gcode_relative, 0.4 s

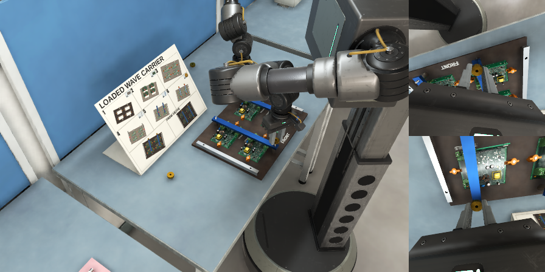R 326 -279 76, 0 0 -100, 50 87 1, 23. L 217 11 76, -1 -1 -100, 91 42 -1, 23. Base. Camera 476 909 1049, 0 -69 -73, -100 1 -1

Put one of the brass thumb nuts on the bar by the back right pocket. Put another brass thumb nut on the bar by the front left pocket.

T1 G91 G1 X0.1 Y0.6 Z-7.6 A0.0 B0.0 C0.0 S0.0
T2 G91 G1 X0.4 Y-0.4 Z-7.5 A0.0 B0.0 C0.0 S1.4
